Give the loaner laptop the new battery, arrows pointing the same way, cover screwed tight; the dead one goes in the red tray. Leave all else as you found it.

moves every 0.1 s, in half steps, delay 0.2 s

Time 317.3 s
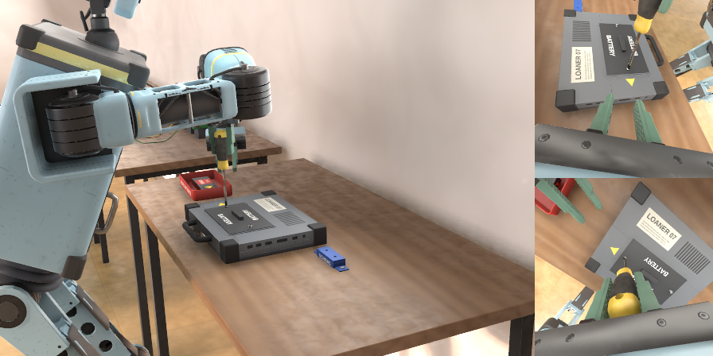C516 R467596653503600504591499459032e486547577 L466615684505565424400501495030e388571743

R500500500500482500500
hold
hold
hold
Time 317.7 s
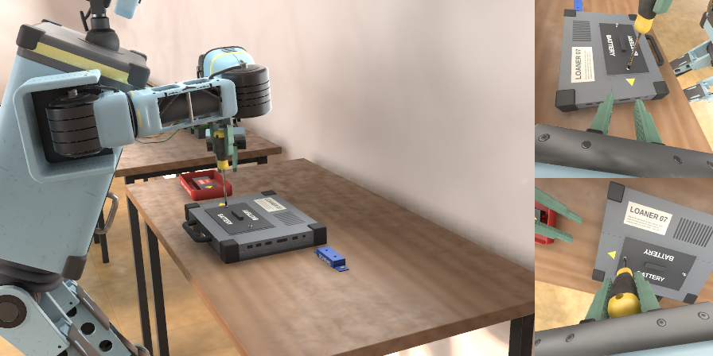C516 R468596653504600503581499441032e486546577 L466615684505565424400501495030e388571743

hold
R500498500498506499500
R500496500498514499500
R500494500498518499500
R500490500500514500500
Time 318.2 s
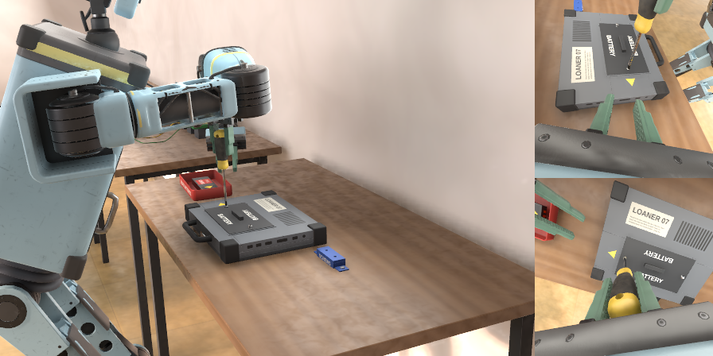C516 R468596653504600503578499438032e486546577 L466615684505565424400501495030e388571743

R500482500500492500500
R501476496500464500500
R504482489500432500500
R508492479500408500500
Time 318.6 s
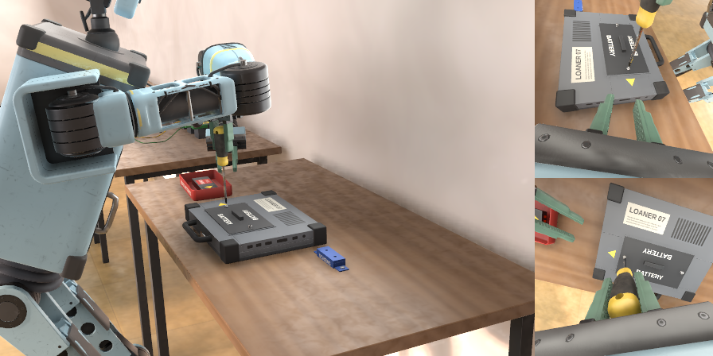C516 R468593653504600503582498443032e486544577 L466615684505565424400501495030e388571743

R512498468502398501500
R515498459502396501500
R519498449500396500500
R521500444501394498500
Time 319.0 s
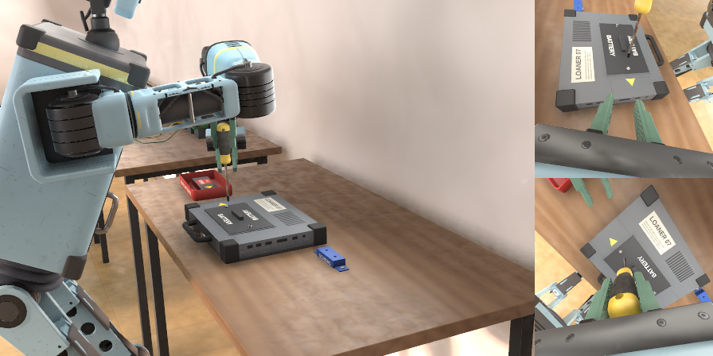C516 R470592648501600504600499503032e488545573 L466615684505565424400501495030e388571743

R522500440501394498500
R524498436500396500500
R526498435498394499500
R526500437498394499500
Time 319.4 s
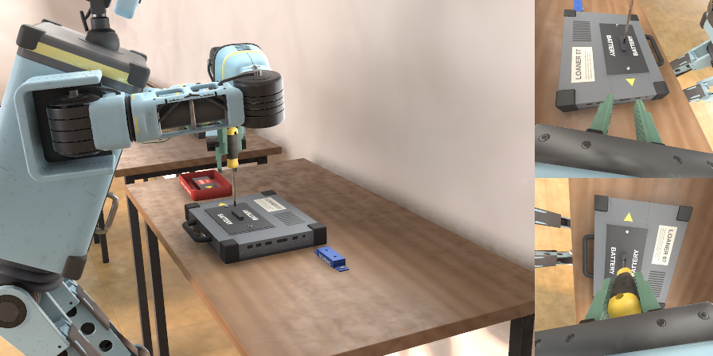C516 R474591635499600503568499573032e493548561 L466615684505565424400501495030e388571743

R523500438500394500500
R522500442500394500500
R521500448501396498500e503496456
R519500456500396500500e501474458
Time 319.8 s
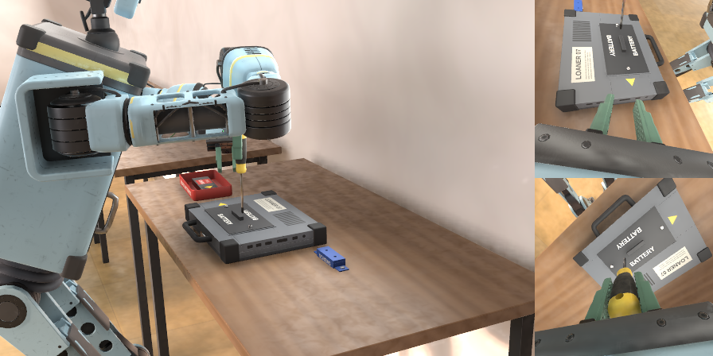C516 R479591621497600500496500600032e495550548 L466615684505565424400501495030e388571743

R514498467498398499500e500478470
R511498476499406497500e500494483
R505502487500428500500e500504494
R502498494500452500500
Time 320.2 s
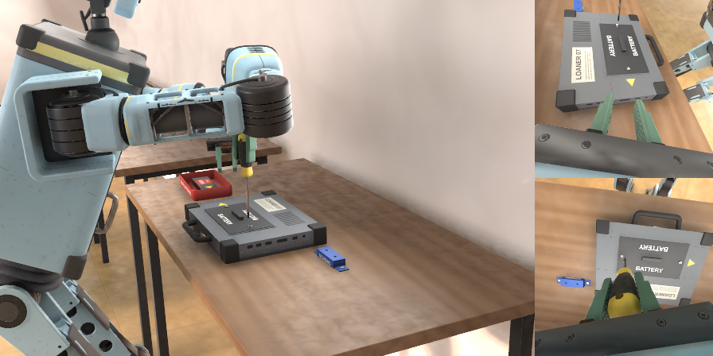C516 R483591612499600496422501563032e496548539 L466616684505565424400501495030e388571743

R501500498500476500500
R500500500500492500500
hold
hold
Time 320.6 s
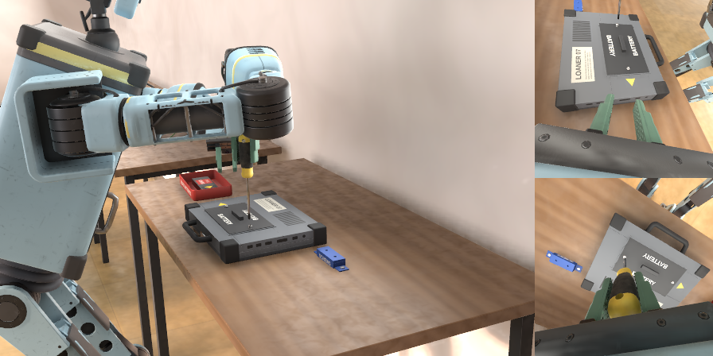C516 R483591611499600496410501544032e496548538 L466615684505565424400501495030e388571743

R501514503500548500500
R500526504498596499500
R499524504498614499500
R499516504500616500500
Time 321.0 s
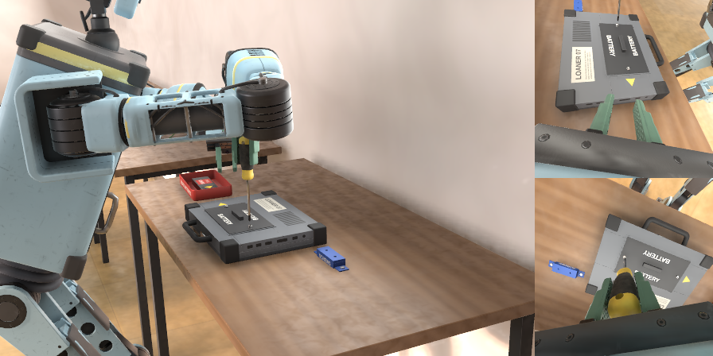C516 R484594612498600496430502572032e496549538 L466615684505565424400501495030e388571743

R499508502502616501500e500496489
R499506502502616501500
R501506503500616500500
R501506503500614500500
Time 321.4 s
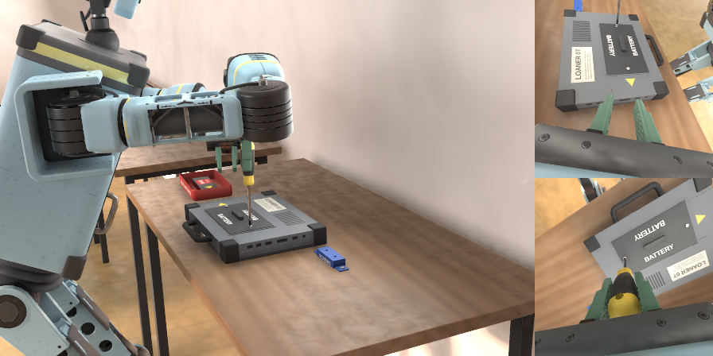C516 R483596612497600499510501599032e496549537 L466615684505565424400501495030e388571743

R501506503500614500500
R501506503500612500500
R502506501500612500500
R502506501500612500500e499490497
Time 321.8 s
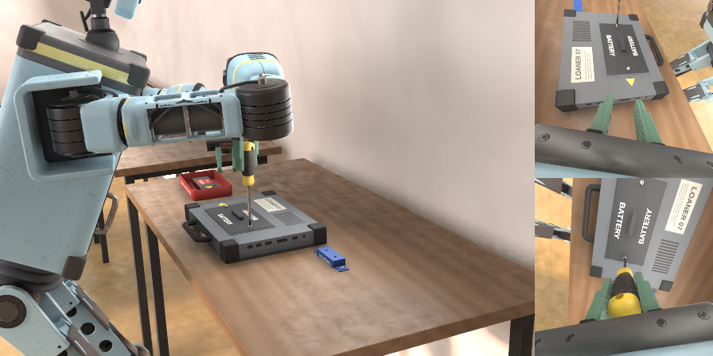C516 R484596613498600502575500566032e496548536 L466615684505565424400501495030e388571743

R502506501500612500500
R502506501500612500500
R503506499500614500500
R501506498500614500500
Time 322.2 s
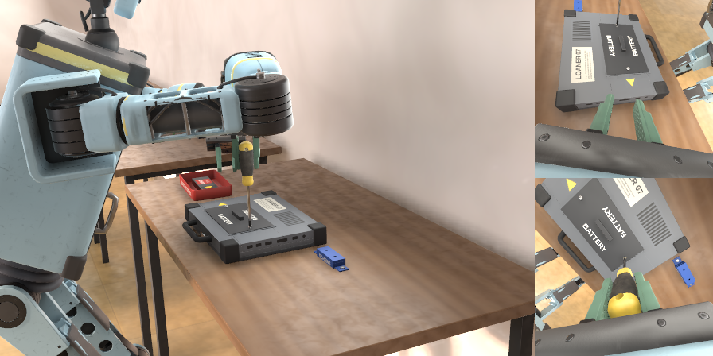C516 R484596613502600503597499478032e496546535 L466615684505565424400501495030e388571743

R501506498500612500500e499488504
R501506498498612499500
R501506498497614501500
R501506498499616502500
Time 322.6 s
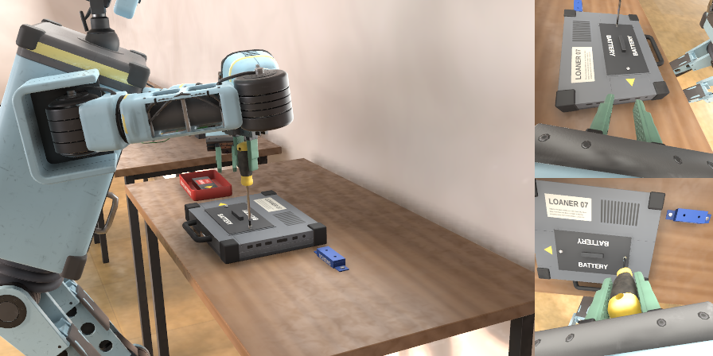C516 R484596612505600501548499412032e496543536 L466615684505565424400501495030e388571743

R499506497500618500500
R499506497500618500500e498490510
R498502499499596502500
R498496499499550502500
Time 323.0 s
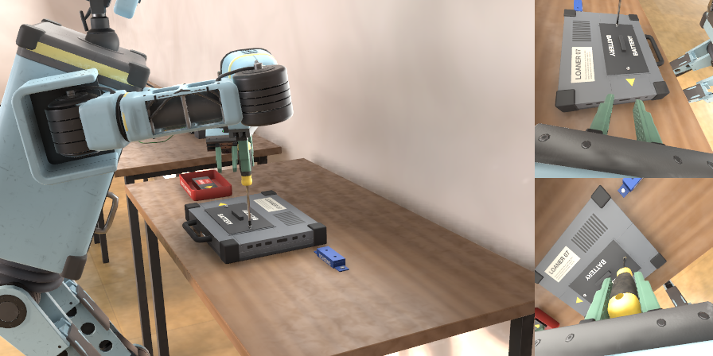C516 R484596612505600498473500404032e495542537 L466615684505565424400501495030e388571743

R498492499500490500500
R499492502500432500500
R501496503500396500500
R501498503500384500500
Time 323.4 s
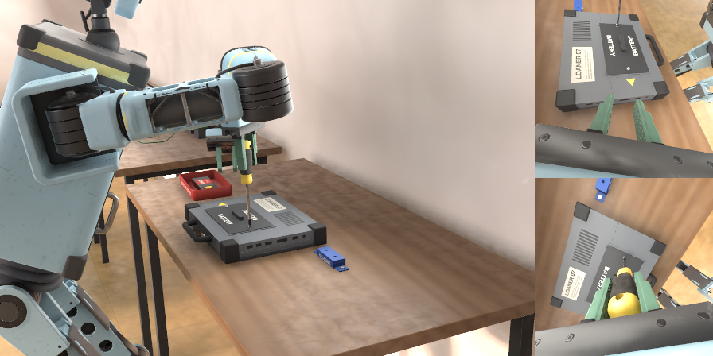C516 R484595612505600497455500411032e495541538 L466615684505565424400501495030e388571743

R499500502500384500500e500506494
R499500502500386500500
R499498502500388500500
R499500502500388500500
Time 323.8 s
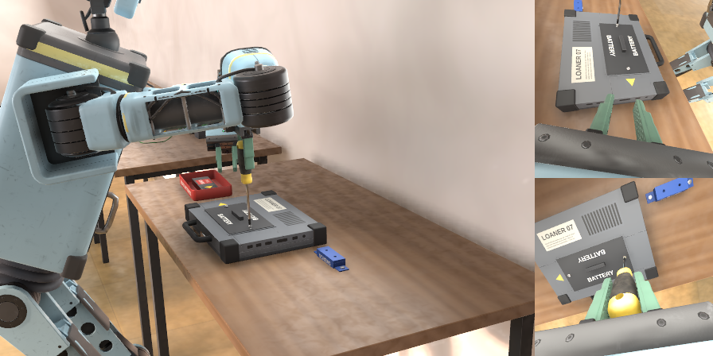C516 R484594612505600500538498408032e495543537 L466615684505565424400501495030e388571743

R500500500502388501500
R498500499502388501500
R498500499500388500500e501504498
R497500501500388500500
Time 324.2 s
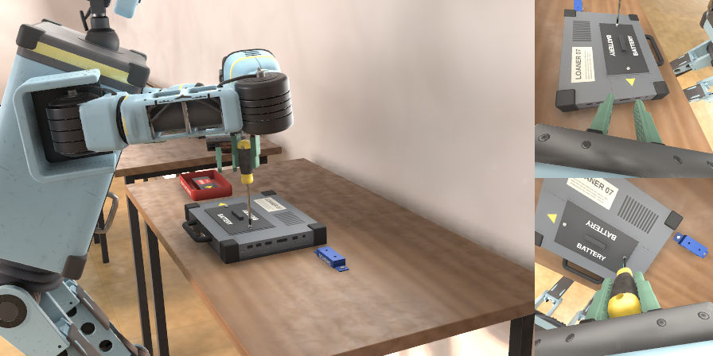C516 R484594613502600503597499477032e496546535 L466615684505565424400501495030e388571743

R497500501500388500500
R498498499500388500500
R499500497500388500500
R499500497500386500500
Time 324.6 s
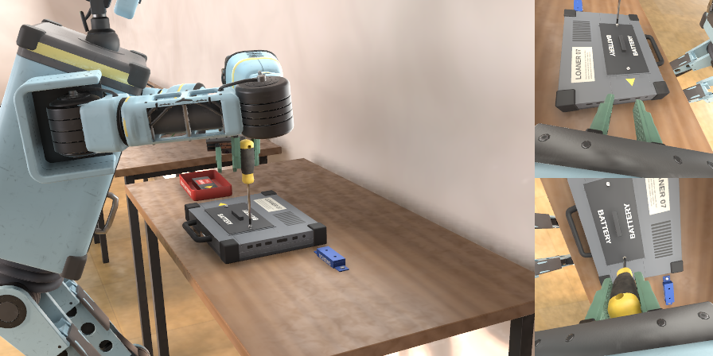C516 R484595613499600502588500548032e496547535 L466615684505565424400501495030e388571743

R498500499500384500500e500502506
R498500499500382500500
R501500498500382500500
R501500498500382500500
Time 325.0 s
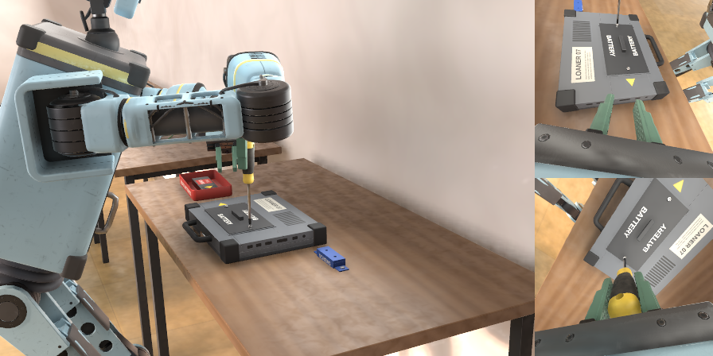C516 R483594612497600500521501598032e496549537 L466615684505565424400501495030e388571743

R501498498500382500500
R501500498500382500500
R503502497500388500500e500500504
R503506499500426500500
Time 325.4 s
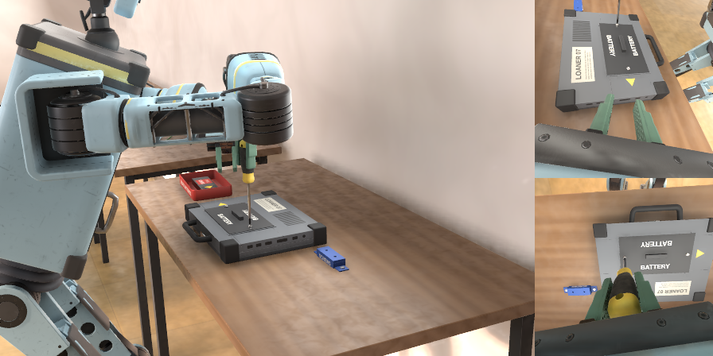C516 R483594612498600496429502571032e496551539 L466615684505565424400501495030e388571743

R500512500500470500500
R500510500
hold
hold
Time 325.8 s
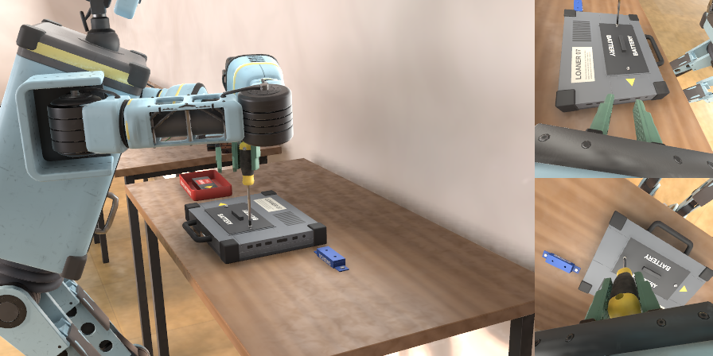C516 R484596612500600495410502543032e496551539 L466615684505565424400501495030e388571743

R500506500500550500500
R497506501500600500500
R499506502500618500500
R499506502500620500500
R499506502500620500500e500496489
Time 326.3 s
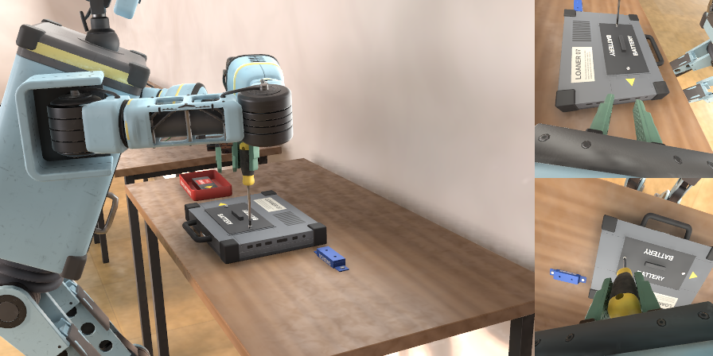C516 R484596612498600496430502572032e496551539 L466615684505565424400501495030e388571743

R499506502500620500500
R501506503500620500500
R501506503500620500500
R501506503500618500500
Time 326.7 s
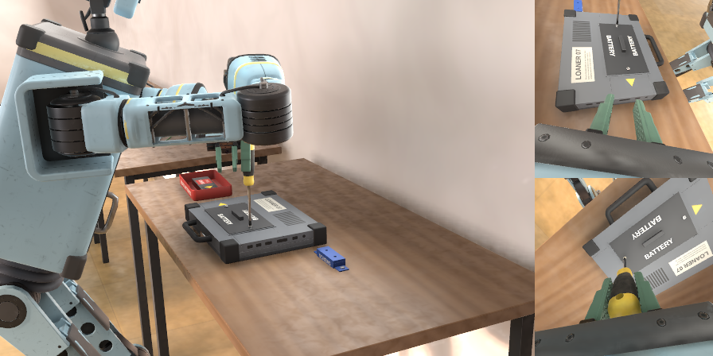C516 R483596612497600499511502599032e496551537 L466615684505565424400501495030e388571743

R501506503501616498500
R502506501501614498500e500490494
R502506501500614500500
R503506499500616500500
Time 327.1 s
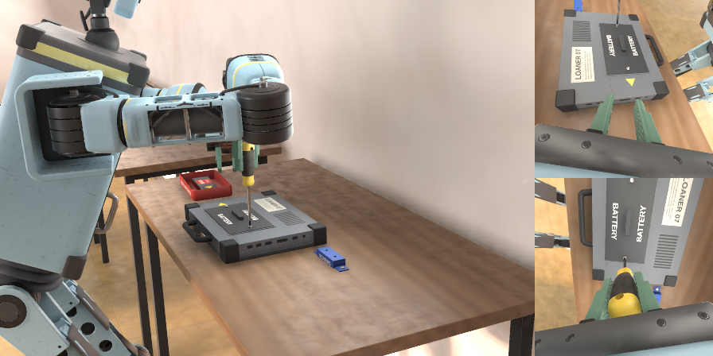C516 R483596613499600502583500556032e496550536 L466615684505565424400501495030e388571743

R503506499500616500500
R503506499500614500500
R503506499500614500500
R503506499500614500500e499488504
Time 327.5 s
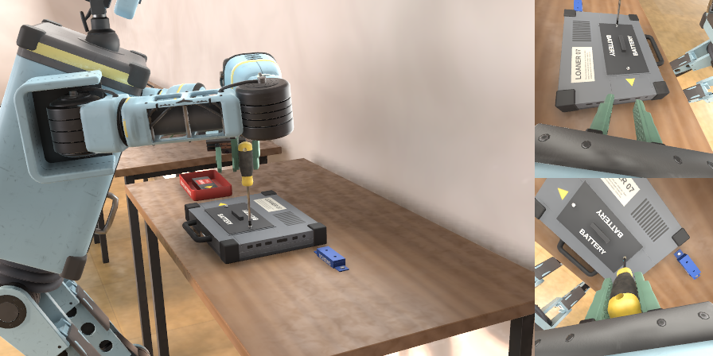C516 R484596613502600503597499475032e496548536 L466615684505565424400501495030e388571743

R501506498500614500500
R501506498500618500500
R501506498500620500500
R501506498499620502500
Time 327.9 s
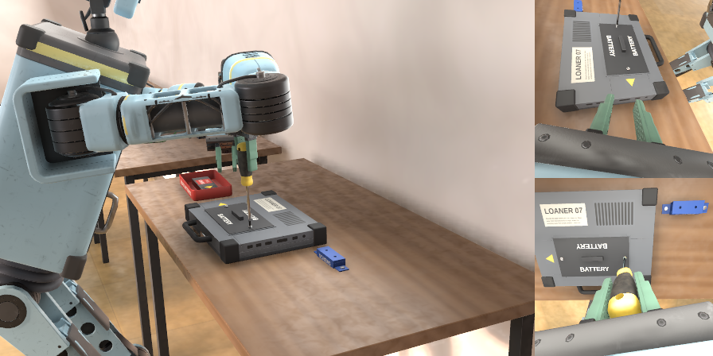C516 R484596612505600501537499407032e496545536 L466615684505565424400501495030e388571743

R499506497499620502500
R498502499500594500500
R498494499500546500500
R500490500499488502500
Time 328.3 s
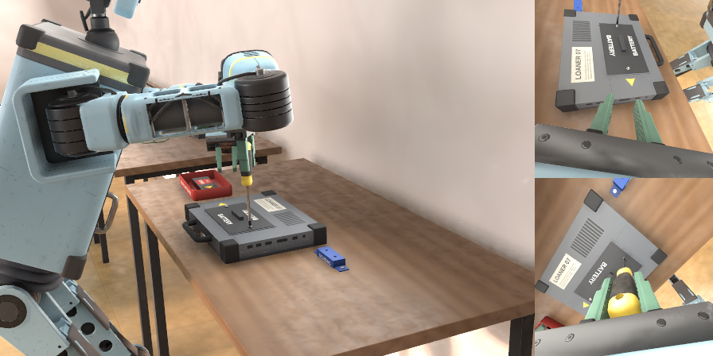C516 R484596612505600497453500412032e496544538 L466615684505565424400501495030e388571743

R502492501499430502500e500496496
R501498503500394500500e500500494
R499500502503382499500
R499500502502384501500
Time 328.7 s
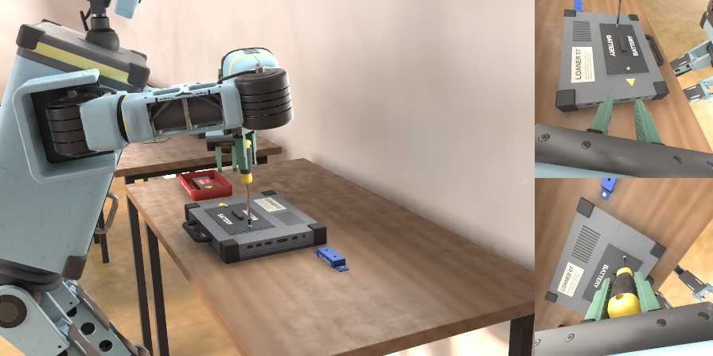C516 R484595612504600497465499406032e496544538 L466615684505565424400501495030e388571743

R499500502500388500500
R499500502500388500500
R499500502500388500500
R497500501500388500500e500502494
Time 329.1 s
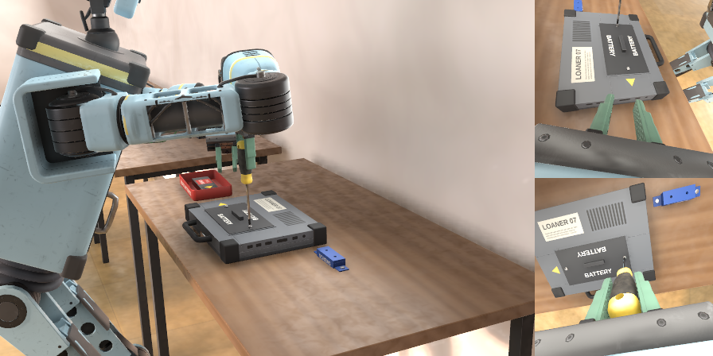C516 R484595612504600501549499413032e496546536 L466615684505565424400501495030e388571743

R498500499500386500500
R498498499502386501500
R498500499502388501500
R500500500500390500500
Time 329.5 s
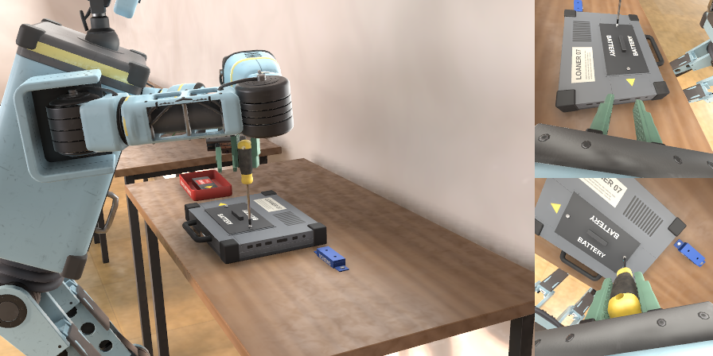C516 R484595613502600502598499479032e496547536 L466615684505565424400501495030e388571743

R498500499500388500500
R498500499500386500500
R498500499500386500500
R498500499500384500500e501500509
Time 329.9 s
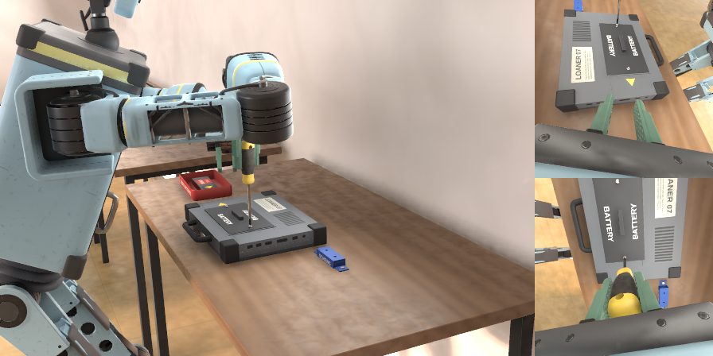C516 R484595613498600502581500559032e496550536 L466615684505565424400501495030e388571743

R501500498502382501500
R501498498502382501500
R501498498500382500500
R501500498500382500500
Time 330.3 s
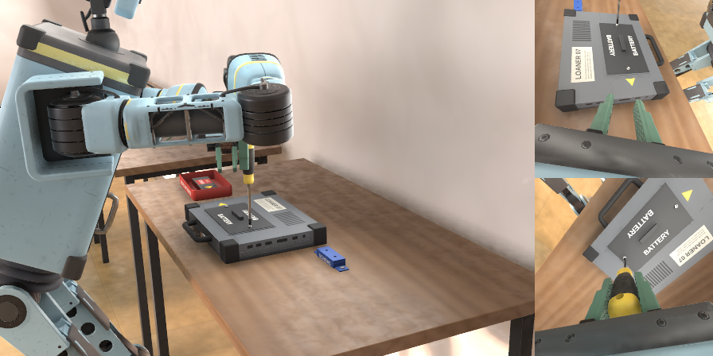C516 R484595612497600499497501600032e496551537 L466615684505565424400501495030e388571743

R501500498500382500500e500498506
R501502498500390500500
R501508498500432500500
R500514500500476500500
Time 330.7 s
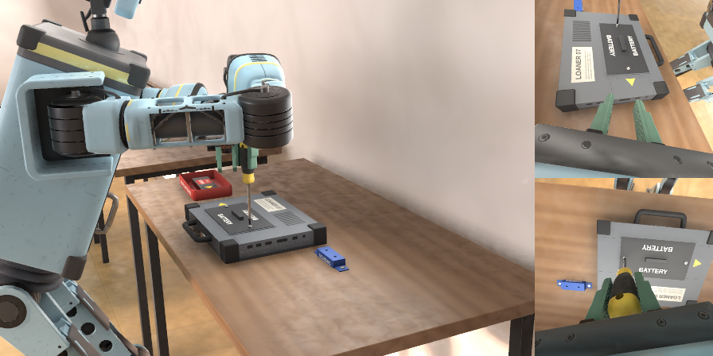C516 R484595612498600496428501569032e496552539 L466615684505565424400501495030e388571743

hold
R500506500
hold
hold
